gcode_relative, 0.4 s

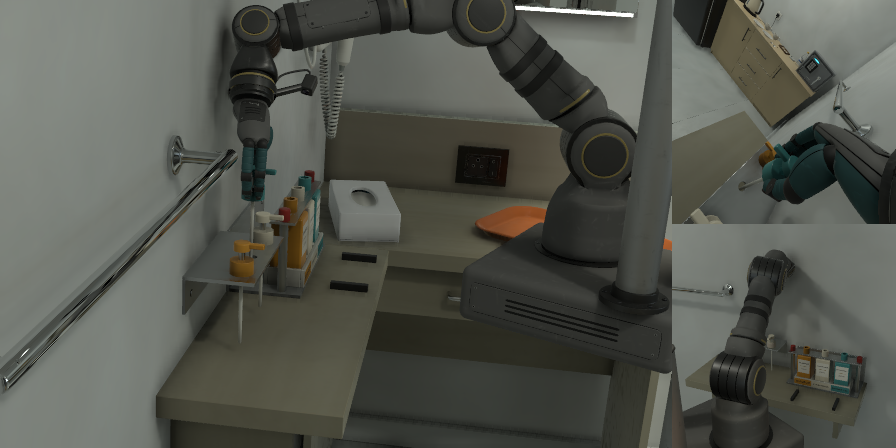R 401 373 213, 0 -1 -100, -53 85 -1, 25, tips 13 18 105, 18 55 105, 4 57 105. Base. Camera -360 1397 571, 50 -81 -30, -84 -54 5

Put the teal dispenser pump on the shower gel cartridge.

G91 G1 X0.9 Y-1.5 Z15.8 A0.4 B0.2 C-0.5 S10.0
